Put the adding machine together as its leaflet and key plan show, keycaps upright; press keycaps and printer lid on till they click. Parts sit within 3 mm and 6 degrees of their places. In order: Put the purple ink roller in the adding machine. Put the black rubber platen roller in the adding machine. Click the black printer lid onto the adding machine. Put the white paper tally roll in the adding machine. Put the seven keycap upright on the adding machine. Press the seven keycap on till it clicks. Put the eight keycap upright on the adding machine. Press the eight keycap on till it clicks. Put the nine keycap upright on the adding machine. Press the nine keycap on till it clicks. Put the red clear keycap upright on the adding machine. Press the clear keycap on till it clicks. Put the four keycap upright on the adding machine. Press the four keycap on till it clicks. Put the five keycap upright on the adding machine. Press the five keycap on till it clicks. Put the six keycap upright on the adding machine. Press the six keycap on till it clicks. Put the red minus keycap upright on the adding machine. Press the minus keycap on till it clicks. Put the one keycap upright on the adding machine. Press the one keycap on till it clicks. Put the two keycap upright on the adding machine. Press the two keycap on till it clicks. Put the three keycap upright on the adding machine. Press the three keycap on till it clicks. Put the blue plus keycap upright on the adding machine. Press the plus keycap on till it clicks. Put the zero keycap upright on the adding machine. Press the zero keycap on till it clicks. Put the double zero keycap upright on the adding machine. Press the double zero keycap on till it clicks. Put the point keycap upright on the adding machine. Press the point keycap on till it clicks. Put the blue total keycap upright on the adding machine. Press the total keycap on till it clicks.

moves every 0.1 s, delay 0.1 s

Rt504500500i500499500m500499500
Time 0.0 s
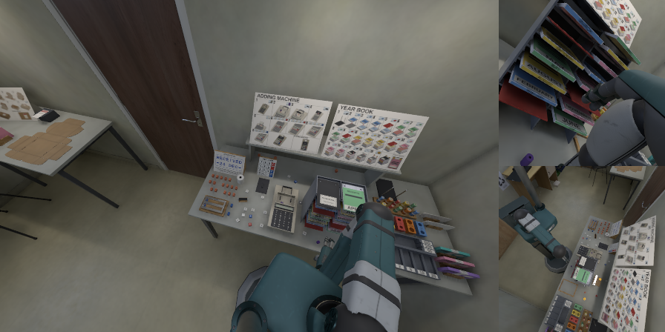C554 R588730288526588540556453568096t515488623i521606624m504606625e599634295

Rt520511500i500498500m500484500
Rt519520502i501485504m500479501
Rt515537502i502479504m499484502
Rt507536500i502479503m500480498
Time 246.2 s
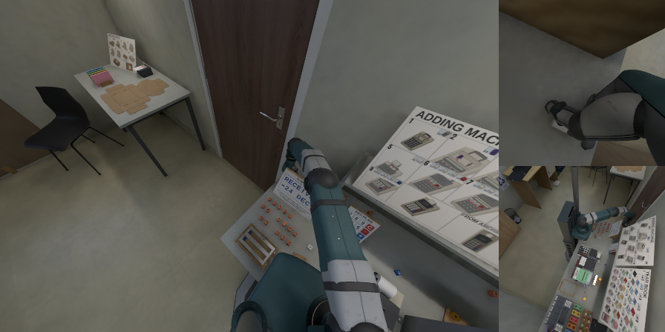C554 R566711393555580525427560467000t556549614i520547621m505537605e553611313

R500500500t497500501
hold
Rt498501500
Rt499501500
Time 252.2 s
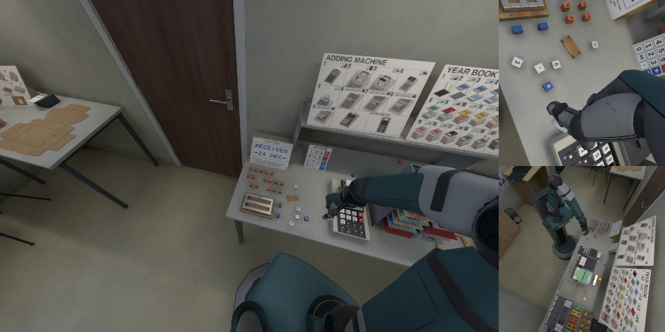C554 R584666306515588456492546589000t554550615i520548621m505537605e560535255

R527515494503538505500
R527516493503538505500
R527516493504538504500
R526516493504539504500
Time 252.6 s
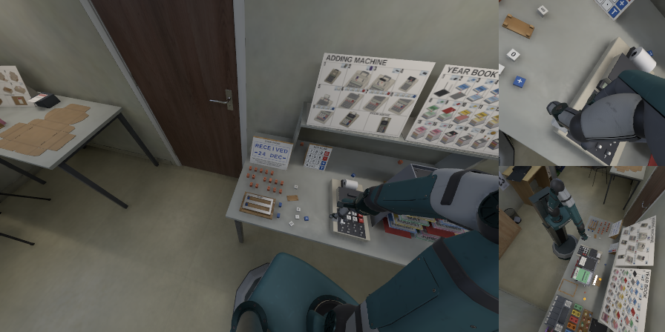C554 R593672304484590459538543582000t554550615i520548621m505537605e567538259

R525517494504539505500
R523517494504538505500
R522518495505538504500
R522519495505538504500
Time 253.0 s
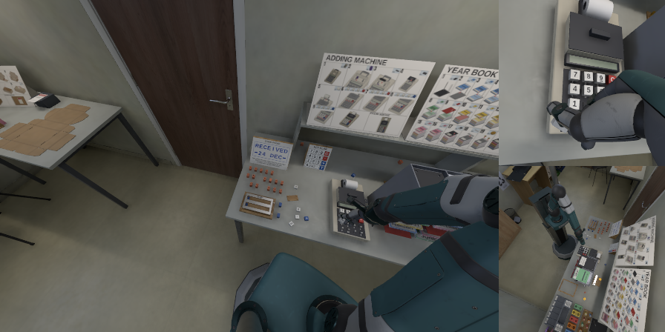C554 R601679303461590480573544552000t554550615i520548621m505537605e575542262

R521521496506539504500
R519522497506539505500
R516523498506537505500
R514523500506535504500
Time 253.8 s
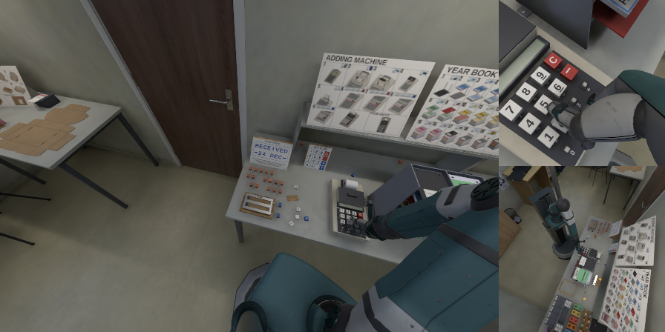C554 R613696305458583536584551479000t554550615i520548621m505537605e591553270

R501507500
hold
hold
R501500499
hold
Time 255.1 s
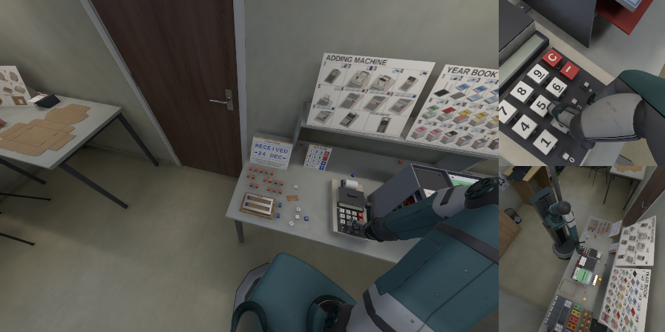C554 R614700304458584534585550483000t554550615i520548621m505537605e594557272

R500501500
hold
hold
Rt499501500
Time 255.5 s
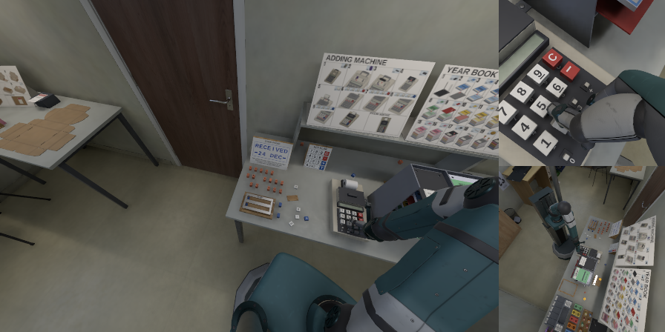C554 R614700305458584534585550483000t553549615i520547621m505537605e594557272

hold
hold
Rt502496501
hold
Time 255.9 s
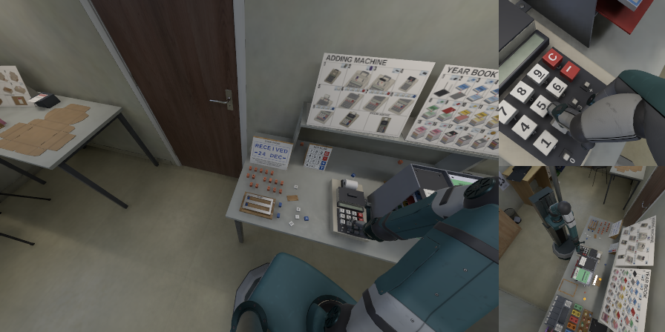C554 R614700304458584534585550483000t553550615i520547621m505537605e594557272

Ri500501500
Rt502497501
Rt501498501
Ri500499500
Ri500499500
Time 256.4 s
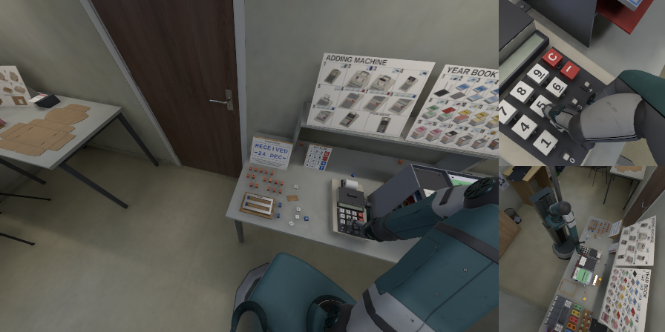C554 R614700304458584534585550483000t556544617i520547621m505537605e594557272

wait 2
R498499499501501500500t507500497
R496499499501503500500
R496499499t507500497
hold
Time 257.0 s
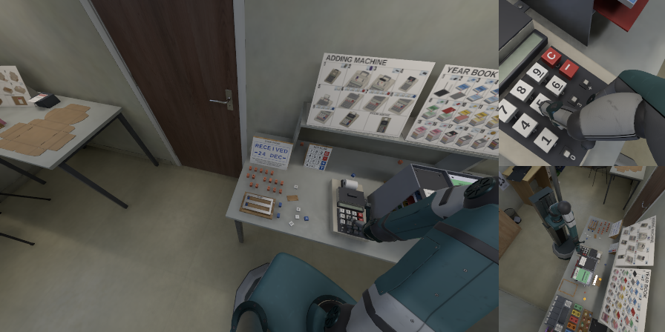C554 R613700304458584536585550481000t562544614i520547621m505537605e593557272

R500500502t502500499
R501500503i501501500
hold
hold
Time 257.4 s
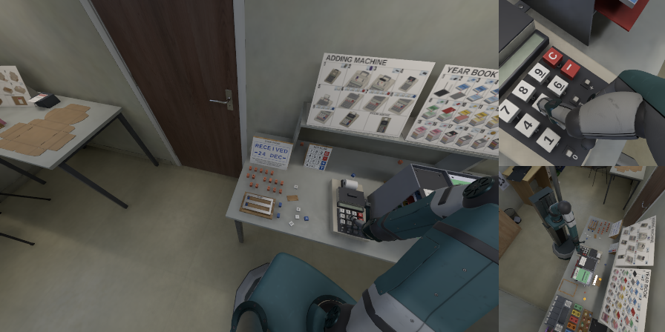C554 R613700305458583536584550481000t564544613i521547621m505537605e593557272

R500500499
R500500498i499499500
hold
hold
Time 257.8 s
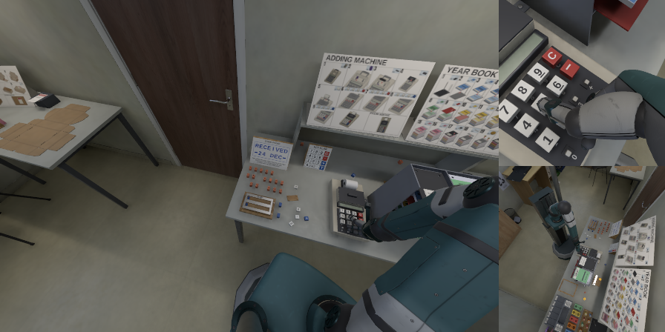C554 R613700304458584536584550481000t564544613i521547621m505537605e593557272

hold
R501491500
R502483502
R505484507
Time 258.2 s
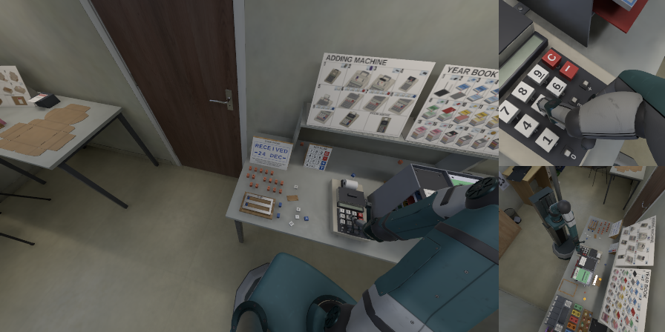C554 R613697304458584536584550481000t564544613i520547621m505537605e593556271

R507491512
R506501512500499500500
R503507506
R501509502
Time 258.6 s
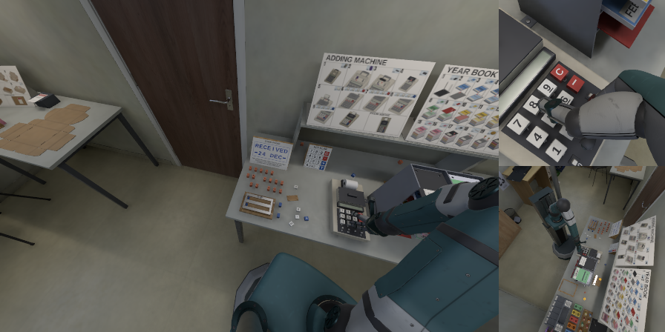C554 R616696308458584536585550482000t564544613i520547621m505537605e591555271

R500508500
R500507500
R500507500i501503501
R499507500i502507503
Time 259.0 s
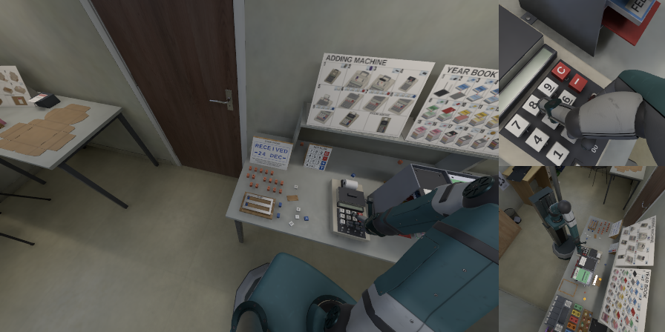C554 R616698309458584536585550482000t564544613i520542618m505537605e593557272

R499507500i503513506
Ri503519508
Ri502519508
Ri501519508
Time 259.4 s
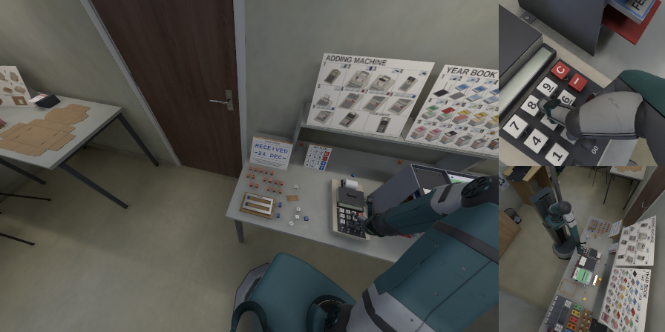C554 R617699309459584536585550482000t564544613i520541618m505537605e593557273

R499506500i499519508
R498504500499500501500
R496493500499501502500i499519508
R490480500499504503500
R472472504499514507500i503519506
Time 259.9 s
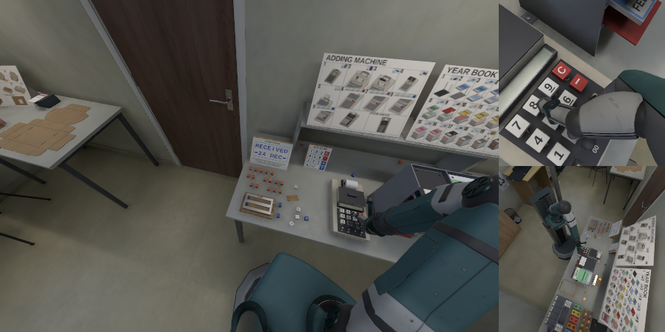C554 R615696309458583536584551481000t564544613i519551623m505537605e590554270

R451472509498523511500i503502501
R437483512498524511500i502491497
R433495511498520509500i499486496
R433505510498516507500i499489496
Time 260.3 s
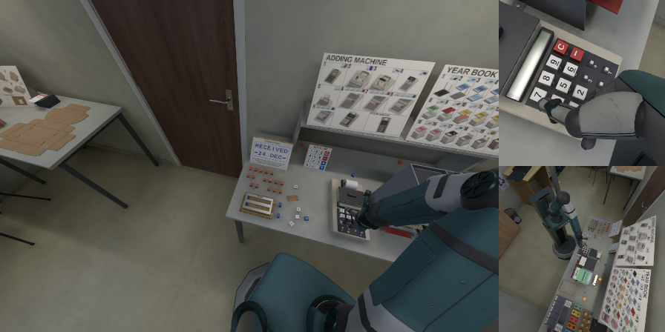C554 R596687313459578547568560458000t564544613i522556624m505537605e576547271

R433509510498513506500
R432512510498511505500
R433513509497510504500
R436513508497511503500
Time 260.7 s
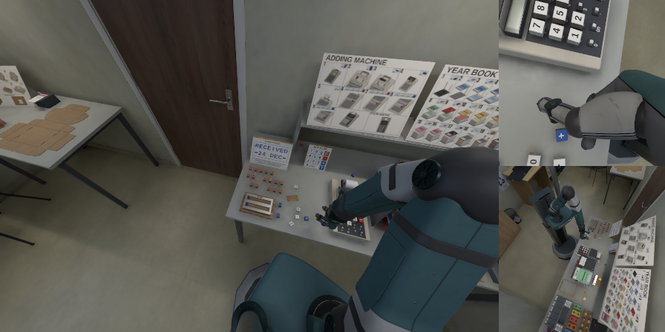C554 R569691317462577552554564445000t564545613i521548622m505537605e562548279

R440513507496511503500
R449512506496511502500
R459511504496510501500
R472509503497508500500
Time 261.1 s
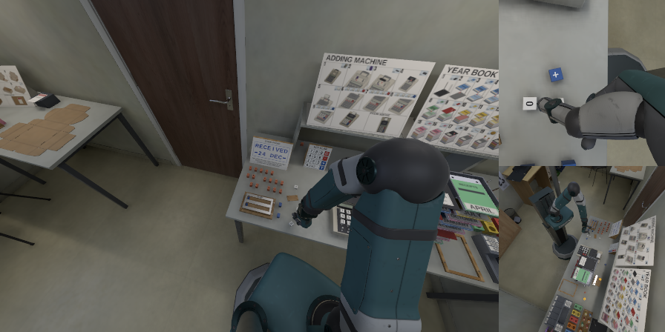C554 R549695320467578553543562435000t564545613i521548622m505537605e550552285

R482506502498505500500
R491503501
hold
R500500500500500500500
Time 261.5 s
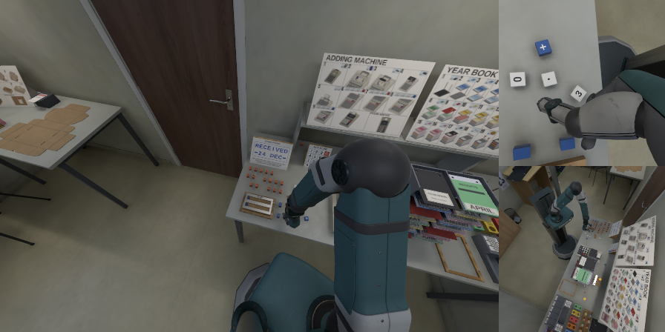C554 R541698321472580553538560430000t564545613i521548622m505537605e544554287

hold
R501501498
R505505487500501500500
R510512476500503500500
R512520475500503500500
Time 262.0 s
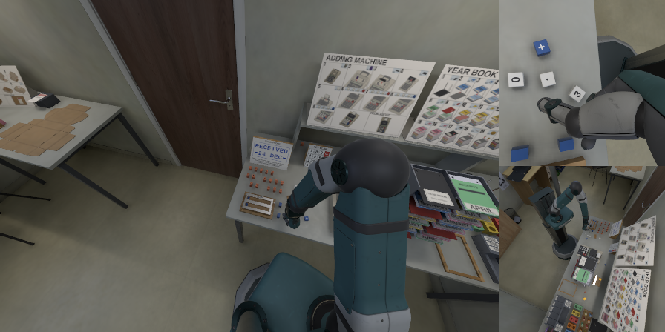C554 R542700318472580553537560429000t564544613i521548622m505537605e545555288

R510526481500502500500
R505524490
R502518495
R500509499
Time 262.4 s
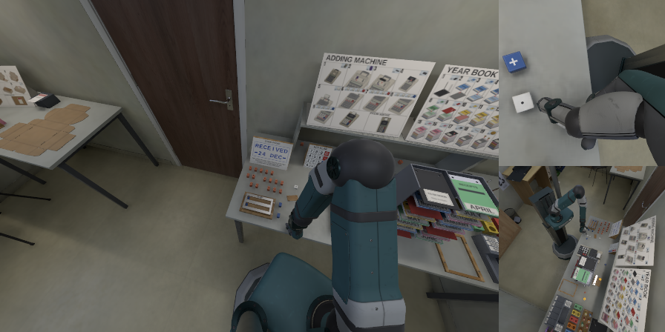C554 R545708311474580554535560428000t564544613i521548622m505537605e546561294

R500503500
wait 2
Rt497504500
hold
Rt497504500
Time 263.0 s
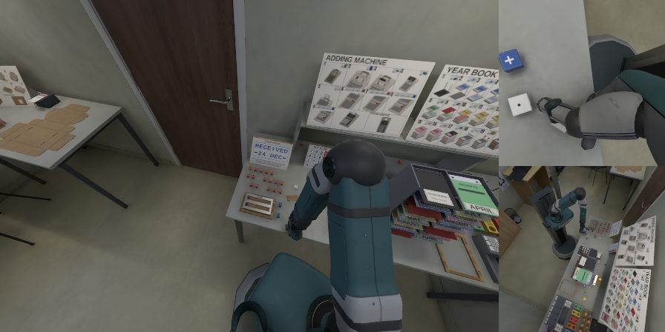C554 R545711311474580554535560428000t563546613i521548621m505537605e546563296

Rt497502501
Rt497501501
hold
Rt497500501
Rt497500501
hold
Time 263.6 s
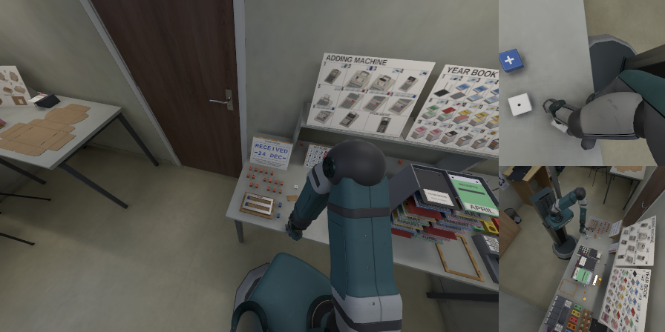C554 R545711311474580554535560428000t558549614i521548621m505537605e546563296

Rt498500501
Rt498500501
Rt498500501
Rt497500501
Rt497499501
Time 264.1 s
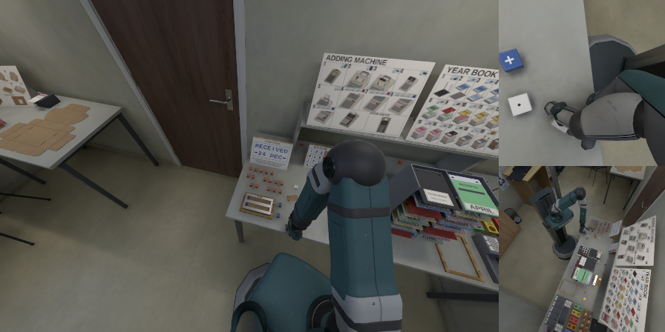C554 R545711311474580554535560428000t555548616i521548621m505537605e546563296

Ri500499500
Ri500499499
Rt499500500
R501498500
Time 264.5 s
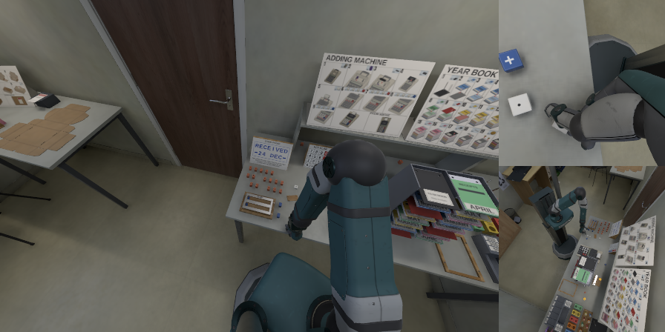C554 R545711311474580554535560428000t554547616i521547621m505537605e546563296

R508489500500498500500i500501501
R518479499501496500500
R535472498502492500500
R551471497502489499500
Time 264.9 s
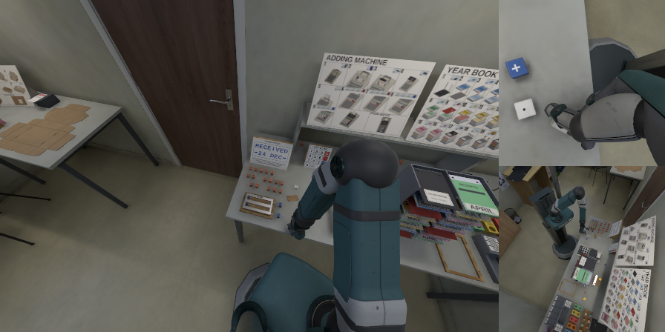C554 R549706311472580554537561429000t554547616i521548622m505537605e549559292

R561475496502489499500
R565478494503490498500
R565482493504491497500
R566484491504490496500
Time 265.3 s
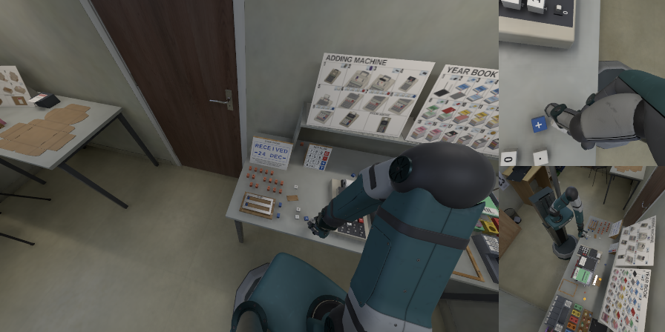C554 R571696309465578552548562438000t554547616i521548622m505537605e566550280

R568488491504489495500
R569491492503486493500
R567499492503480491500
R563507493502476489500
